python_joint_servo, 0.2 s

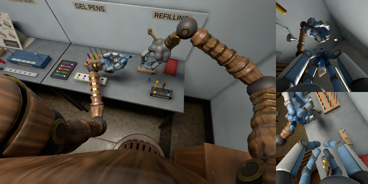R joints 36 69 -78 115 84 -76 145, 592 70 255, -1 55 -83, 34 -78 -52, 21, tips 0 -20 179, 20 0 178, 0 20 179, -20 0 179. L joints 21 9 3 96 125 -102 -154, 560 203 292, 0 -87 50, 100 -1 -1, 6, tips 0 13 178, 13 1 179, 0 -13 179, -13 0 179. Torso joints 365. Camera 101 14 772, 47 10 -88, 22 -98 0
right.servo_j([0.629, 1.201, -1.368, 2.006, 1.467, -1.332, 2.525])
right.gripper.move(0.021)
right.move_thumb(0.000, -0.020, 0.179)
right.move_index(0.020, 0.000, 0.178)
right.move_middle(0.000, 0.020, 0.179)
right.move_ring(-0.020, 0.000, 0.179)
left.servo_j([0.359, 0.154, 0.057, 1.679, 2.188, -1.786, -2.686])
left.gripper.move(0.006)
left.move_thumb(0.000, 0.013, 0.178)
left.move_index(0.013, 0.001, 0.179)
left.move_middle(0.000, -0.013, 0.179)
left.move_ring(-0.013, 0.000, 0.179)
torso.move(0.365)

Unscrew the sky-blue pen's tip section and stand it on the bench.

right.servo_j([0.700, 1.096, -1.288, 2.085, 1.516, -1.233, 2.663])
right.move_index(0.021, 0.000, 0.178)
left.gripper.move(0.000)
left.move_thumb(0.000, 0.006, 0.175)
left.move_index(0.002, 0.000, 0.173)
left.move_middle(0.001, -0.003, 0.172)
left.move_ring(0.000, 0.000, 0.171)
